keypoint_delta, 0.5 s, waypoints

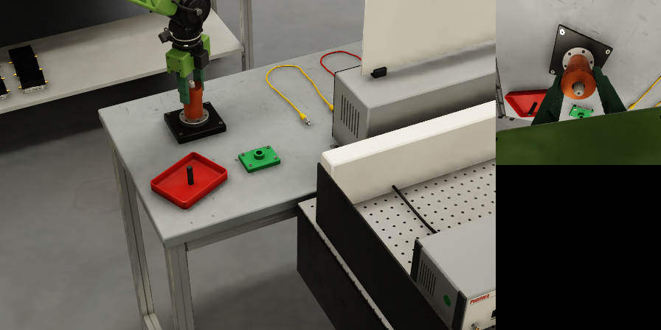R -165 1102 1586, 0 100 0, 51 0 86, 48. Camera 1191, -2 64 77, 100 3 0

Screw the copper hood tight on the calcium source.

R501500501476499542521500454
